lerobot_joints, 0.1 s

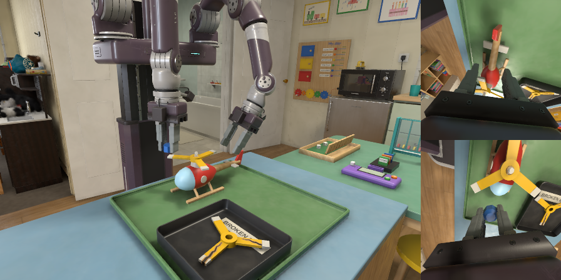R joints -1 43 43 94 -122 1 -171, 366 -184 166, 0 -1 -100, 91 41 0, 27. L joints -10 53 60 47 46 39 -124, 395 30 131, -21 -43 -88, 98 -8 -20, 50. Torso joints 905. Base. Camera 930 -516 380, -73 62 -29, 65 76 1
{"right_j1.pos": -1.3, "right_j2.pos": 43.1, "right_j3.pos": 42.8, "right_j4.pos": 94.3, "right_j5.pos": -121.7, "right_j6.pos": 0.9, "right_j7.pos": -171.3, "right_grip.pos": 29, "left_j1.pos": -9.6, "left_j2.pos": 52.7, "left_j3.pos": 60.3, "left_j4.pos": 46.6, "left_j5.pos": 46.4, "left_j6.pos": 39.0, "left_j7.pos": -123.5, "left_grip.pos": 53, "t1.pos": 904.6, "forward.pos": 0.0, "left.pos": 0.0, "turn_left.pos": 0.0}

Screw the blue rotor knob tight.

{"right_j1.pos": -9.9, "right_j2.pos": 49.2, "right_j3.pos": 32.3, "right_j4.pos": 98.2, "right_j5.pos": -122.2, "right_j6.pos": 0.2, "right_j7.pos": -171.6, "right_grip.pos": 0, "left_j1.pos": -7.3, "left_j2.pos": 57.6, "left_j3.pos": 61.5, "left_j4.pos": 41.9, "left_j5.pos": 53.3, "left_j6.pos": 39.9, "left_j7.pos": -128.8, "left_grip.pos": 53, "t1.pos": 904.6, "forward.pos": 0.2, "left.pos": 0.1, "turn_left.pos": 0.0}
